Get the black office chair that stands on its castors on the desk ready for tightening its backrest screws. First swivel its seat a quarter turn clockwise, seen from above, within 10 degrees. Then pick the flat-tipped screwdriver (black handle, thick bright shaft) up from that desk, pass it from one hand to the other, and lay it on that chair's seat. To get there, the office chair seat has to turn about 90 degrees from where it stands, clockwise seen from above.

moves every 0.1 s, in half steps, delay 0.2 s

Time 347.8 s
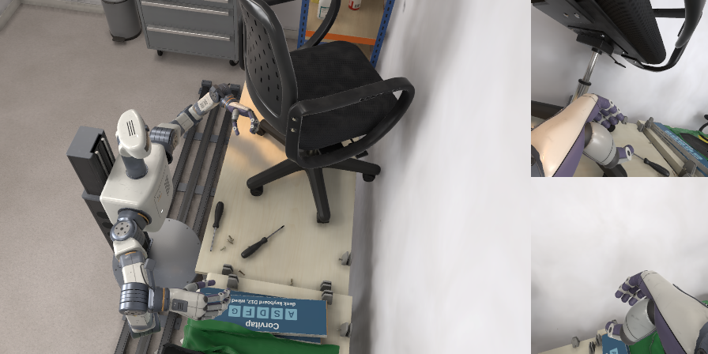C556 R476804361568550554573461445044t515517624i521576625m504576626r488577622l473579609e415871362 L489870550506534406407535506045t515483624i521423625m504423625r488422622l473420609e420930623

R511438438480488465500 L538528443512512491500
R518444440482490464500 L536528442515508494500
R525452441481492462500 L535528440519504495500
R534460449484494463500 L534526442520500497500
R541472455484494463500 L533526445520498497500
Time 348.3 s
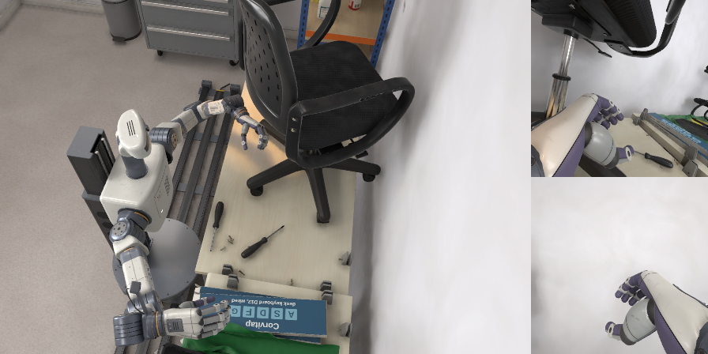C556 R479789346575539554563434461044t515517624i521576625m504576626r488577622l473579609e418859367 L497877536499544410410539520045t515484624i521423625m504423625r488422622l473420609e428921625

R540482466489496470500 L527522453518496497500
R534490477491498476500 L521516464514498497500
R521494488494500485500 L513508478508498499500
hold
R502500499
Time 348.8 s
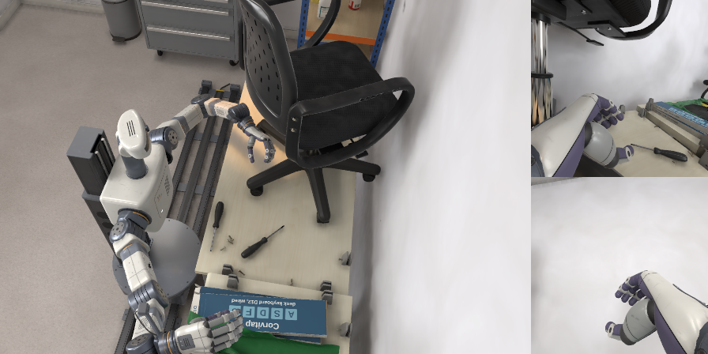C556 R487784338580526554548417470044t515517624i521576625m504576626r488577622l473579609e421852371 L503882526501555417411538524045t515484624i521423625m504423625r488422622l473420609e437913625

R500500500 L498500501
hold
hold
B500500501
B500498506
B500495514
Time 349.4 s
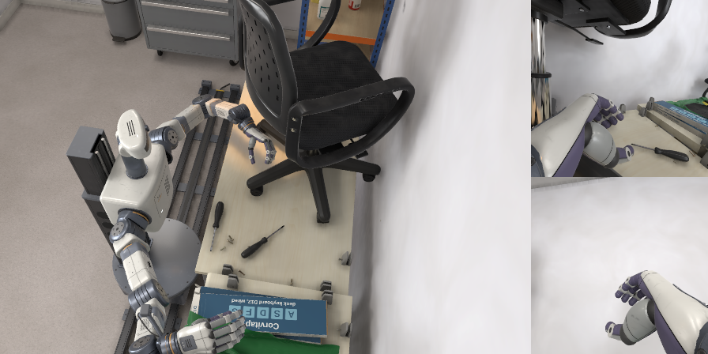C556 R488784338580526554547417470044t515517624i521576625m504576626r488577622l473579609e421852371 L503882526502555417411538523045t515484624i521423625m504423625r488422622l473420609e437913625

B500491524
B500487535
B499483545
B498480553
B498477560
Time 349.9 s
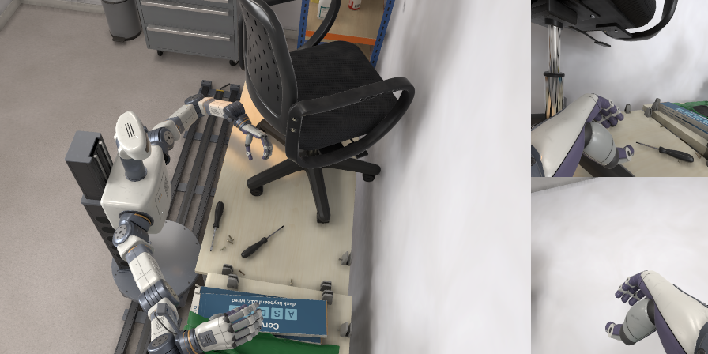C556 R503784345575526561550417475044t515517624i521576625m504576626r488577622l473579609e432852371 L499883533510555417409538514045t515484624i521423625m504423625r488422622l473420609e423913625

B497474567
B495472573
B493470577
B491469581
B488468584
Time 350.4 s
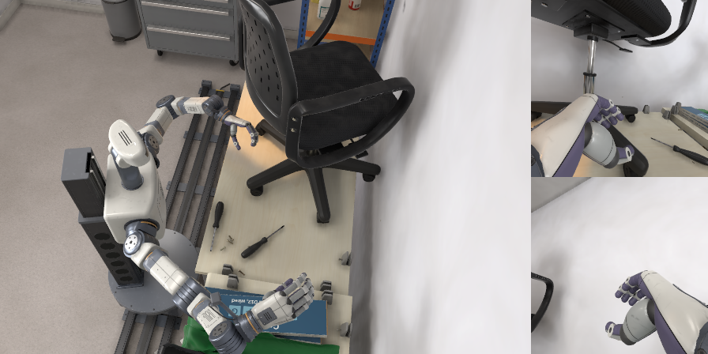C556 R533784367557526578555417488044t515517624i521576625m504576626r488577622l473579609e459852375 L484882549530555422408538492045t515484624i521423625m504423625r488422622l473420609e388913619

B486469585
L500500500 B485469585
B484471583
B482474580
B481477576
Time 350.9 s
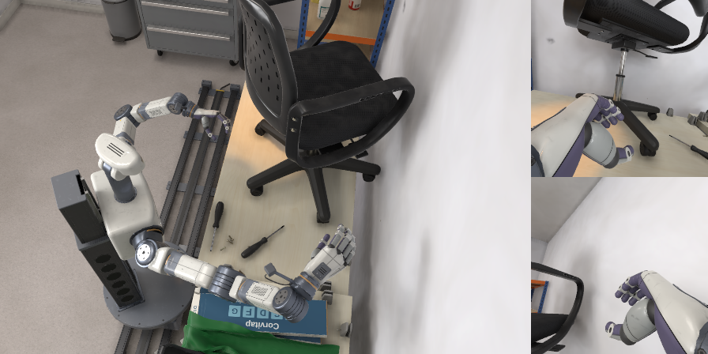C556 R557784402531526591556417505044t515517624i521576625m504576626r488577622l473579609e484852388 L456882561552555435415538464045t515484624i521423625m504423625r488422622l473420609e343913599

B482479571
B483481565
B484485558
B486488550
B488490542
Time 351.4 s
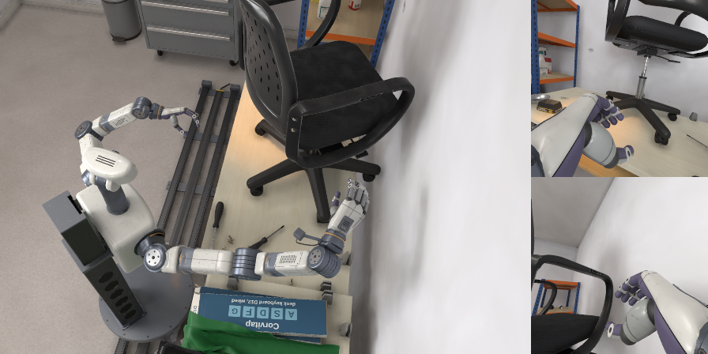C556 R564784436508526596553417518044t515517624i521576625m504576626r488577622l473579609e497852404 L426882565566555450426538444045t515484624i521423625m504423625r488422622l473420609e308913574

B491493532
B493496522
B496498511
hold
hold
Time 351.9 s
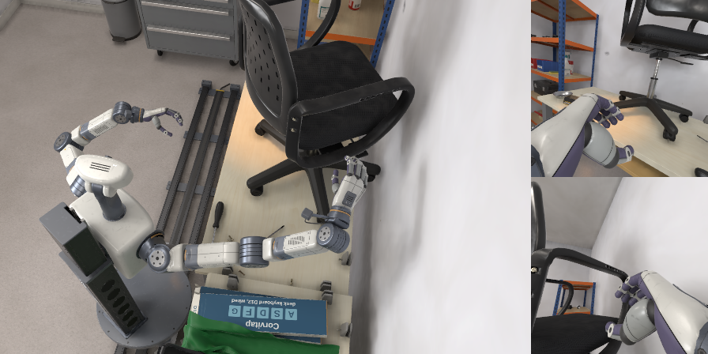C556 R563784452498526597551417524044t515517624i521576625m504576626r488577622l473579609e500852412 L413882565571555457432538437045t515484624i521423625m504423625r488422622l473420609e294913561

hold
hold
hold
hold
hold
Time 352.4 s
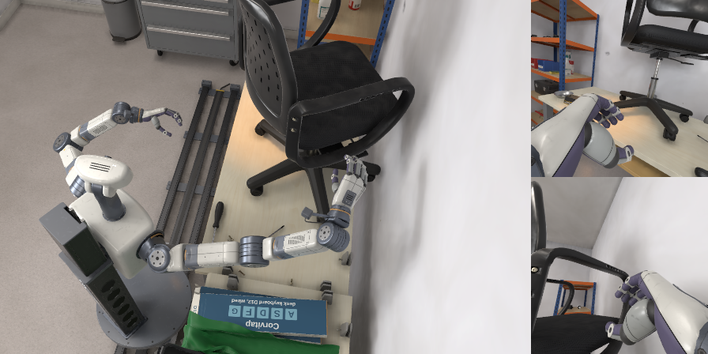C556 R563784451498526597551417524044t515517624i521576625m504576626r488577622l473579609e500852412 L413882565571555457432538437045t515484624i521423625m504423625r488422622l473420609e294913562

hold
R500496500
R500494500e500494500 Le497496497
R500490500e500490500 L500502500
R500486500e503490501 Le493490494
R500484500e500484500 Le493490492
R500480500e500480500 Le493486492
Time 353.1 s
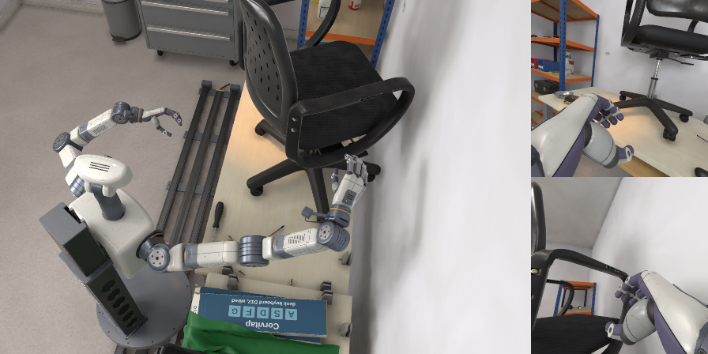C556 R563783451498526597551417524044t515517624i521576625m504576626r488577622l473579609e500850412 L413883565571555457432538437045t515484624i521423625m504423625r488422622l473420609e294912561

R500476500e500478500 Le492486490
R500472500e500474500 Le491484488
R500470500e500472500 Le491482488
R500468500e500468500 Le491480486
R500464500e500464500 Le491478486
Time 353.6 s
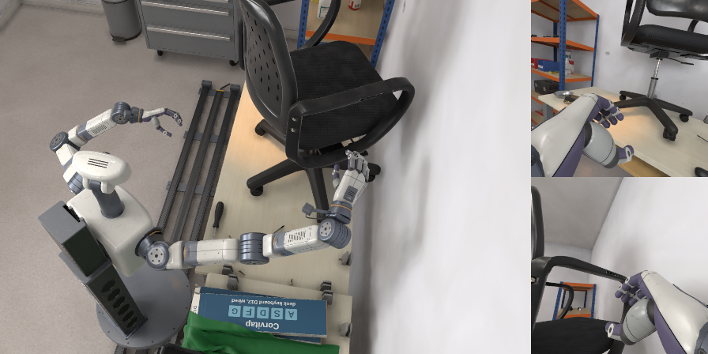C556 R563777451498526597551417524044t515517624i521576625m504576626r488577622l473579609e500844412 L413883565571555457432538437045t515484624i521423625m504423625r488422622l473420609e292909559

R500462500e500462500 Le490476485
R500460500e500460500 Le490476485
R500456500e500458500 Le491476482
R500454500e500456500 Le491474482
R500452500e500454500 Le491472482
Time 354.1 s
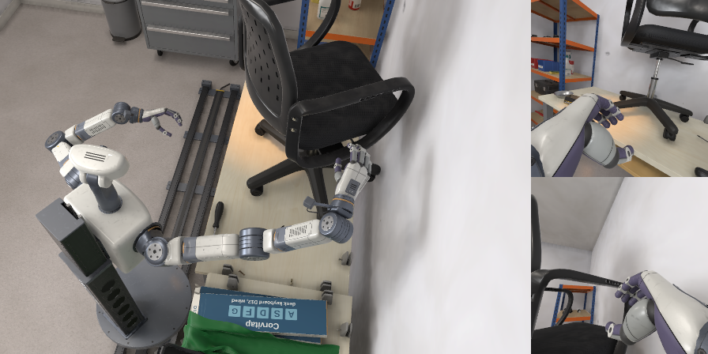C556 R563768451498526597551417524044t515517624i521576625m504576626r488577622l473579609e500835412 L413883565571555457432538437045t515484624i521423625m504423625r488422622l473420609e290903555

R500454500e500452500 Le493472481
R500450500e498448501 Le493474481
R500448500e496446500 Le495474481
R500446500e496444500 Le495474481
R500448500e496444500 Le495472481
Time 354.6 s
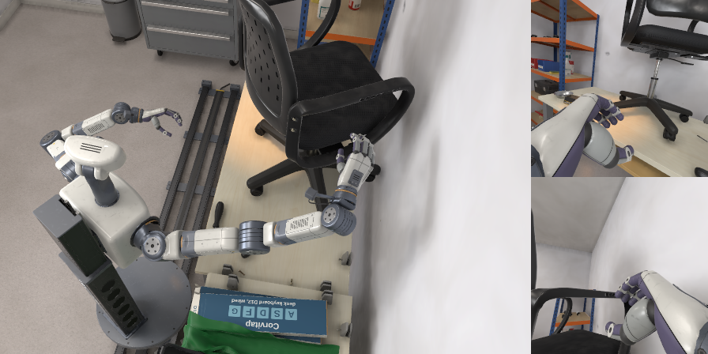C556 R563757451498526597551417524044t515517624i521576625m504576626r488577622l473579609e499823412 L413883565571555457432538437045t515484624i521423625m504423625r488422622l473420609e288897551

R500448500e496442500 L500502500e497474482
R500450500e497448499 Le497474482
R500452500e500452500 Le499474481
R500454500e500454500 Le499472481
R502456499e500456500 Le500474483
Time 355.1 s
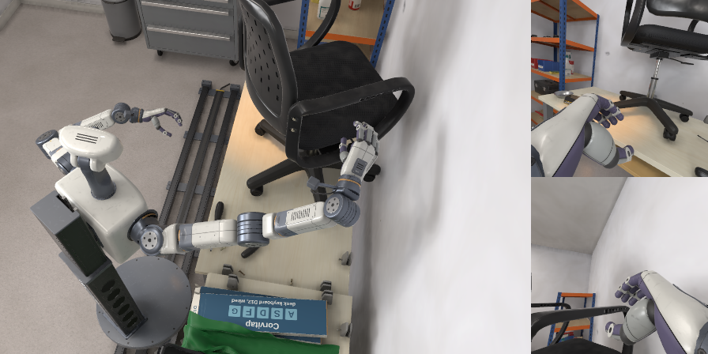C556 R563744451498526597551417524044t515517624i521576625m504576626r488577622l473579609e499810412 L413883565571555457432538437045t515484624i521423625m504423625r488422622l473420609e287891546

R500454500e500454500 Le500474483
R500454500e500454500 Le502474482
R500454500e500456500 L500500500e502474482
R500454500e500454500 Le504476482
R502454499e500454500 Le504476482
